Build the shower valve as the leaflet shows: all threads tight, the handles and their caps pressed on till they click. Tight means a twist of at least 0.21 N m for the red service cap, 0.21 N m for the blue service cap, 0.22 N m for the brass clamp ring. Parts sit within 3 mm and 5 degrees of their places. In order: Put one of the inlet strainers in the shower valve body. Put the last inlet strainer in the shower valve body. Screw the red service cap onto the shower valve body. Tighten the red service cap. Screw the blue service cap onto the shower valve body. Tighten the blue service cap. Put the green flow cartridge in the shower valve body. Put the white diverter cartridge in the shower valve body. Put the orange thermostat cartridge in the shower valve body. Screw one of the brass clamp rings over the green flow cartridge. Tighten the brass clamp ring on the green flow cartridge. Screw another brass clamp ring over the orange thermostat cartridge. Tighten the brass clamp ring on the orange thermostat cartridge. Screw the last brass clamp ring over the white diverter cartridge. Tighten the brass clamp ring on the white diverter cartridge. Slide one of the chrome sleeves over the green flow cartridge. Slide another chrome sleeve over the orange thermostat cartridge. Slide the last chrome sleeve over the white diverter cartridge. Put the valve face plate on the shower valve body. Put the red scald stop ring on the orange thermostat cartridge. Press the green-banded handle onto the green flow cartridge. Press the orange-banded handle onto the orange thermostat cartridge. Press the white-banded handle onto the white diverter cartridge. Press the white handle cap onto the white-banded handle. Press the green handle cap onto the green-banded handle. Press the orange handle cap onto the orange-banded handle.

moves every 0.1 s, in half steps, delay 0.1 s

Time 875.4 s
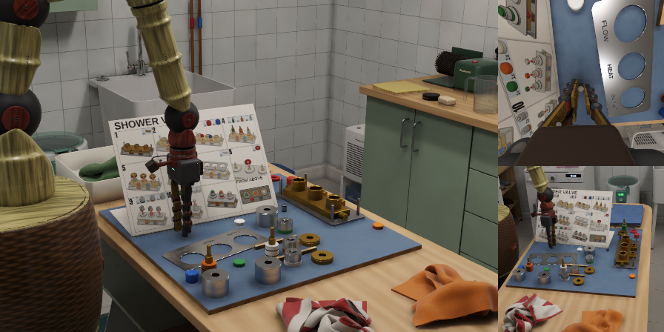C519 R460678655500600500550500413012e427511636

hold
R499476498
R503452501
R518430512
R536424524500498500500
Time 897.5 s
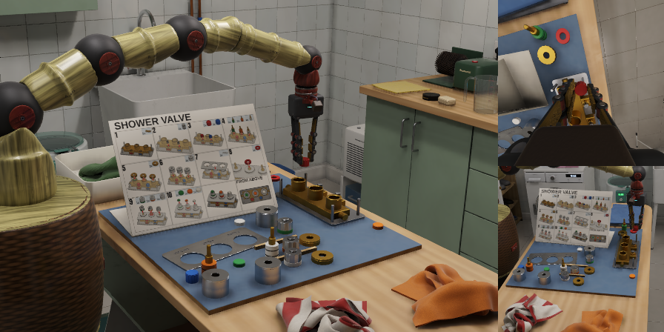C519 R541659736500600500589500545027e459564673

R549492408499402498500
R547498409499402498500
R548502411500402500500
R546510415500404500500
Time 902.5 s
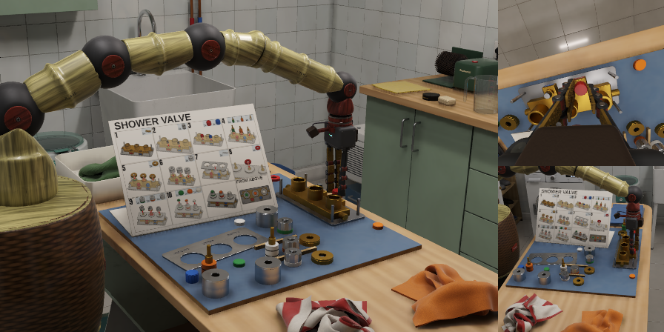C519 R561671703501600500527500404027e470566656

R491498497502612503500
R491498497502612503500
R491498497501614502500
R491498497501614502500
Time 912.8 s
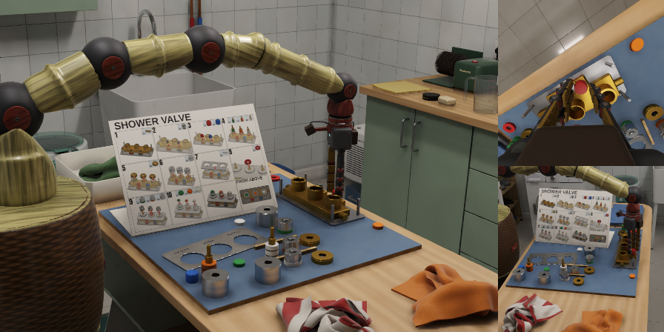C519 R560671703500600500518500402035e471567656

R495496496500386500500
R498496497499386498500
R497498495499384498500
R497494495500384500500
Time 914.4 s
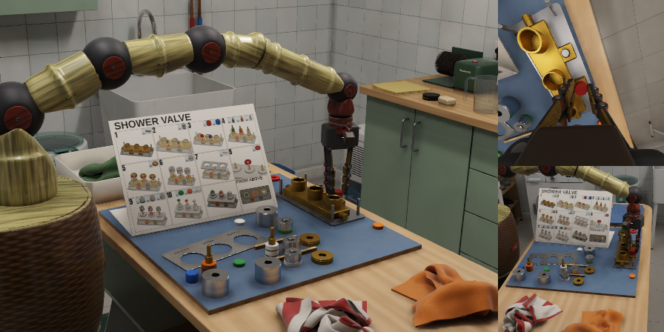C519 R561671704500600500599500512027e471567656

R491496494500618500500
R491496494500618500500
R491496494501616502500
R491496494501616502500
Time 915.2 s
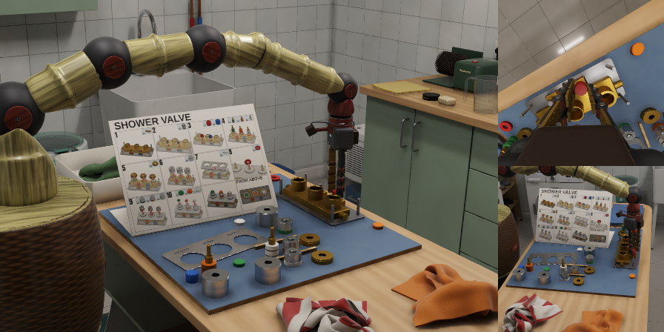C519 R561671703500600500501500400027e471567656

R491496497501616502500
R491496497503616501500
R491496497503618501500
R491496497503618501500
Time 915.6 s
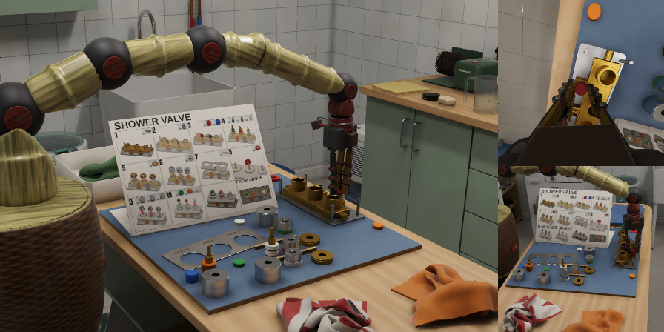C519 R561671703500600500427500432027e471567656

R493496497501616502500
R493496497501616502500
R493496497500618500500
R493496497500618500500
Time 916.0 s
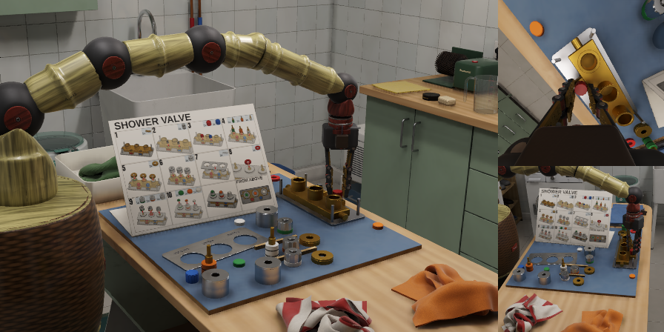C519 R561672703500600500400500509027e471567656

R493496497500610500500
R493496497500570500500
R493496497500528500500
hold
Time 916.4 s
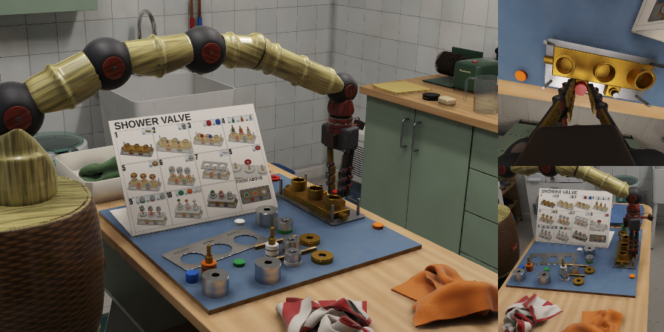C519 R561672703500600500430500571027e471567656

hold
R495496496500500500500
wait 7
R495496496500500500510
R495496496500504500508
R493496497500508500500
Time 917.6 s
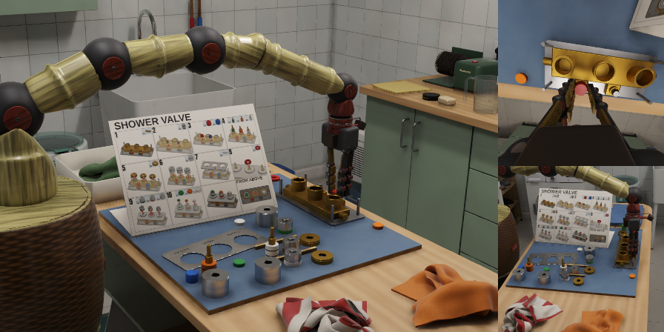C519 R561672703500600500431500573027e471568656

R493496497500508500500
R493496497500500500500
R498496497500462500500
R498496497500420500500
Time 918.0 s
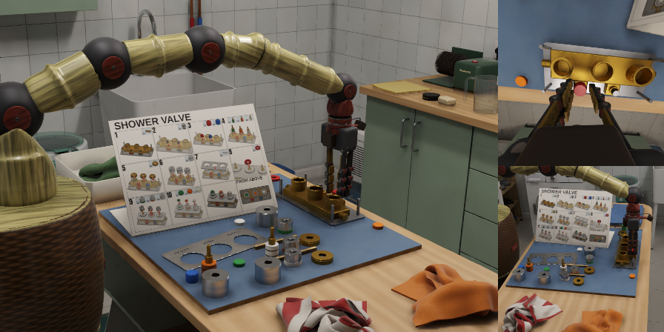C519 R560672703500600500434500575035e471567656

R498498497500398500500
R498496497500394500500
R498496497500394500500
R497494495500392500500
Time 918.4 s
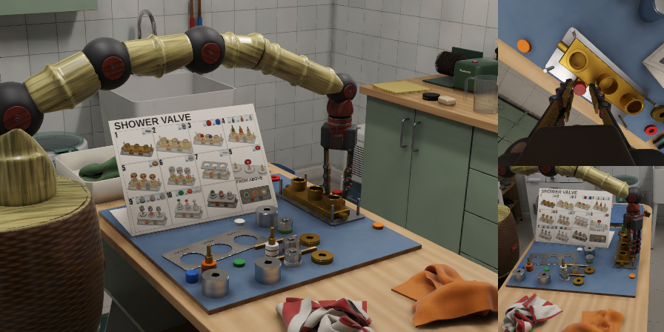C519 R560672703500600500402500519035e471568656

R497496495500392500500
R498496497500394500500
R498496497500394500500
R498496497500392500500
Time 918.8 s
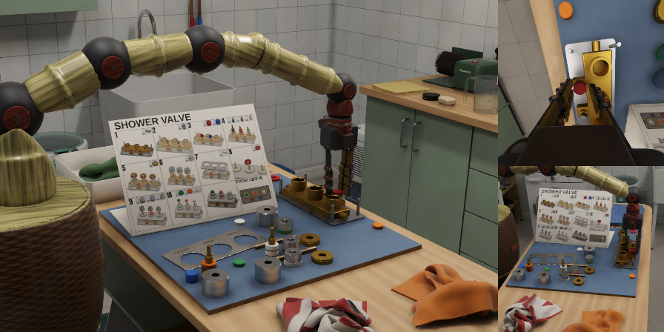C519 R560672703500600500417500444035e471567656

R497496495500392500500
R497496495500394500500
R498496497500394500500
R498496497500394500500
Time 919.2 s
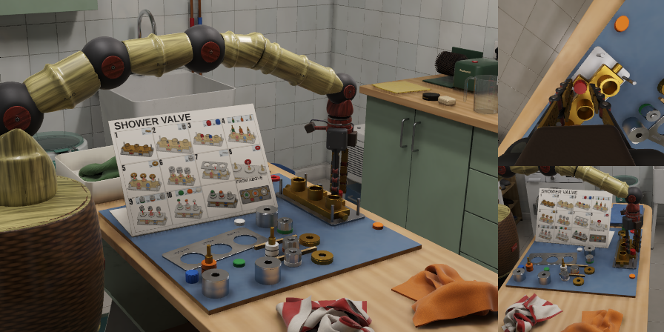C519 R560672703500600500480500402035e471567656

R498496497500394500500
R498496497500392500500
R498496497500392500500
R498496497500394500500
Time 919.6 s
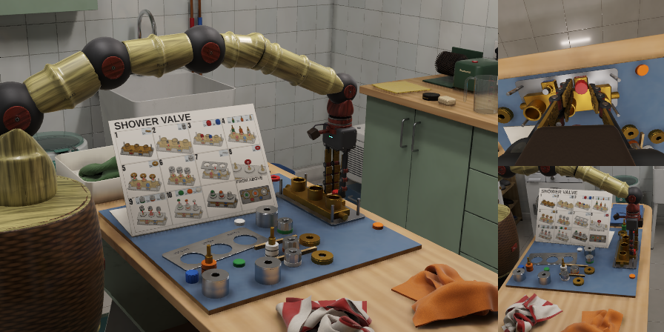C519 R560672703500600500555500416035e471567656

R497496495500394500500
R495496496499394498500
R495496496499392498500
R496496498500392500500
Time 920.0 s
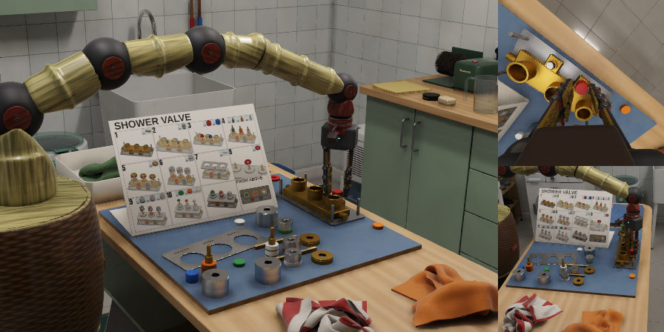C519 R560672703500600500598500479035e471567656

R498496497500394500500
R498496497500400500482
R498496497500434500500
R498496497500470500500
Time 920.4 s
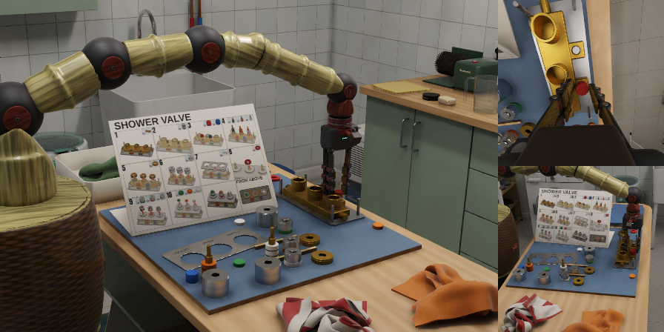C519 R560672703500600500585500552035e471567656

R497496495500490500500
R497496495500500500500
R494496495500538500500
R494496495500580500500
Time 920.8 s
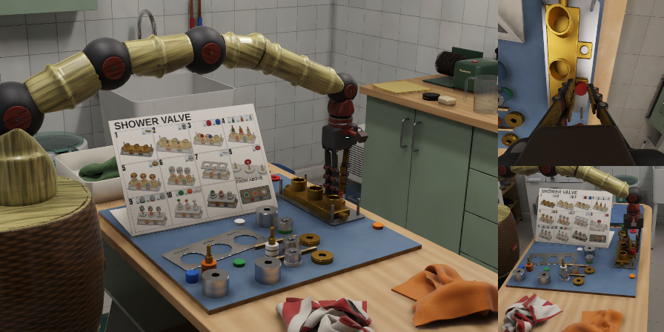C519 R561672704500600500577500564028e471568656

R494496495500602500500
R494496495500608500500
R493496493500608500500
R493496493500608500500
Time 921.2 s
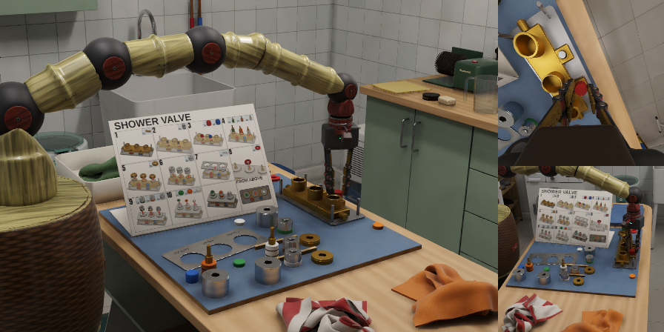C519 R561672704500600500600500504027e471567656

R491496494500608500500
R491496494500608500500
R491496494500608500500
R491496494501608502500
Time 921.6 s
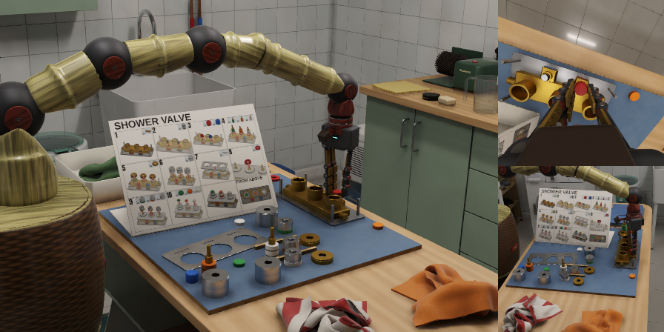C519 R561672704500600500575500434027e471567656

R491496494501608502500
R491496494501608502500
R491496497501608502500
R491496497501608502500
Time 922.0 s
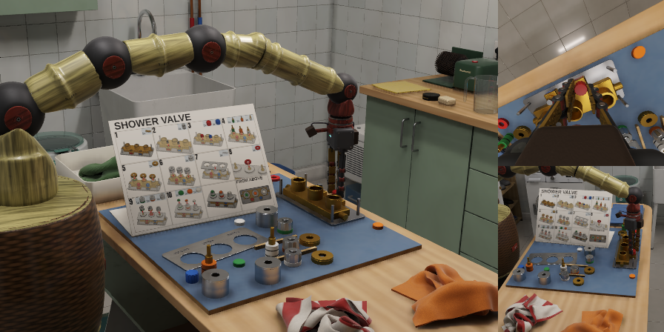C519 R561672703501600500507500400027e471567656

R491496497501606502500
R491496497501606502500
R491496497501608502500
R491496497503608501500
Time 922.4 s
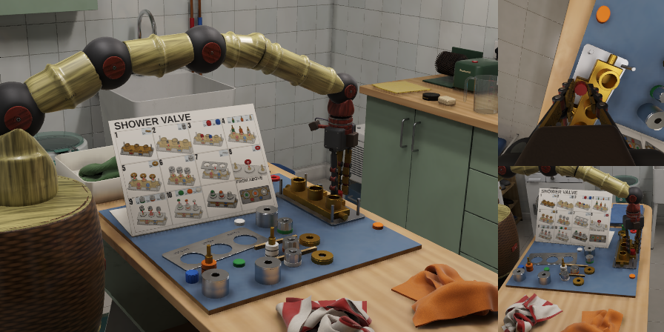C519 R561672703500600499437500423027e471567656

R492496498503608501500
R493496497501606502500
R493496497500594500500
R493496497500578500500
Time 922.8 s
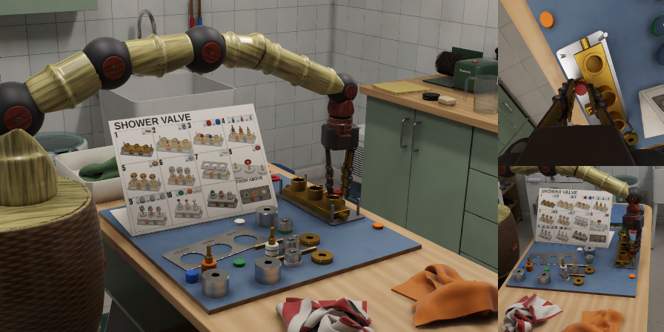C519 R561672703500600500401500488027e471567656

R493496497500556500500
R493496497500536500500
R493496497500526500500
R493496497501522502500
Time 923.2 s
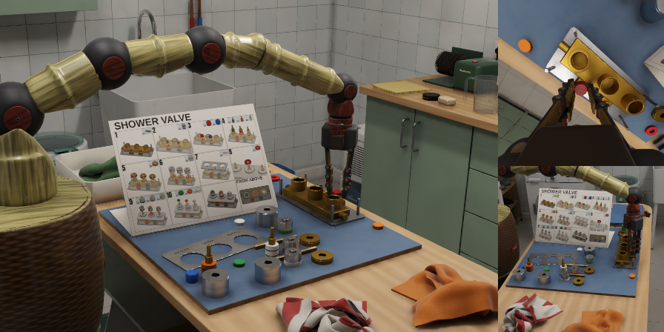C519 R561672703500600500404500529027e471567656

R493496497501516502500
hold
R493496497500504500500
hold
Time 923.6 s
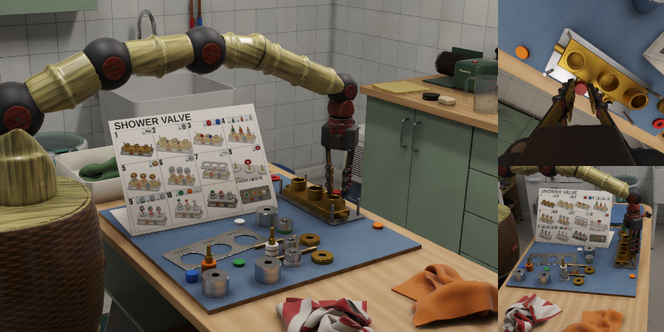C519 R561672703500600500408500539027e471568656

R492496496500504500500
R492496496500512500500
R492496496500520500500
R493496497500524500500
R493496497501524502500
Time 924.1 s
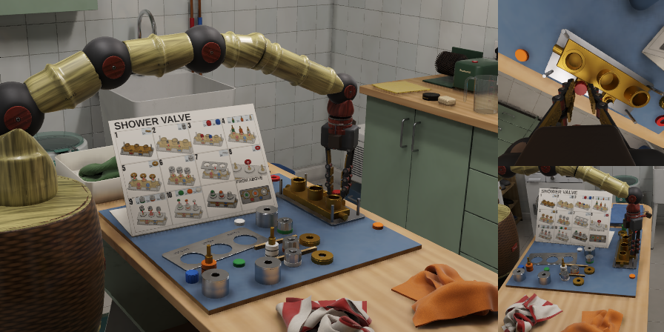C519 R561672703500600500410500544027e471567656

R493496497501518502500
hold
hold
R492496496500514500500
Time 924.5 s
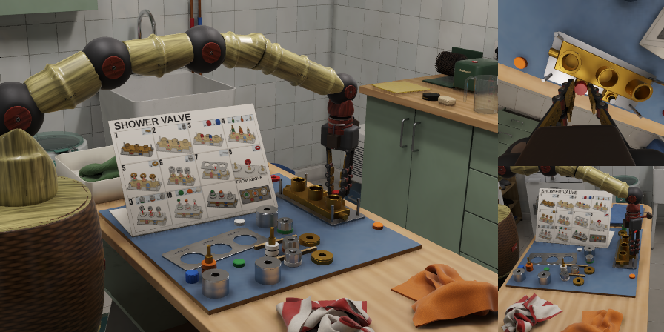C519 R561672703500600500415500553027e471567656

R492496496500524500500
R492496496498520501500
hold
hold
